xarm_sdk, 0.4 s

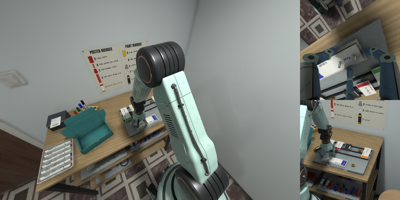R 409 -43 45, 2 1 -100, 94 35 2, 75, tips 0 -45 147, 39 22 146, -39 22 147. Base. Camera 36 159 713, 55 -45 -70, -63 -78 0
arm.set_servo_cartesian([409.5, -42.8, 44.6, 178.7, -0.4, 110.4])
arm.set_gripper_position(446)
arm.move_thumb(0.0, -45.4, 146.5)
arm.move_index(39.3, 22.5, 146.5)
arm.move_middle(-39.4, 22.2, 146.8)
base.move(0.0, 0.0, 0.0)

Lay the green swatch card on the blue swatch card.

arm.set_servo_cartesian([415.0, -42.2, 63.9, 178.7, -0.4, 107.9])
arm.set_gripper_position(450)
arm.move_thumb(0.0, -45.6, 146.6)
arm.move_index(39.4, 22.2, 146.5)
arm.move_middle(-40.6, 22.8, 146.9)
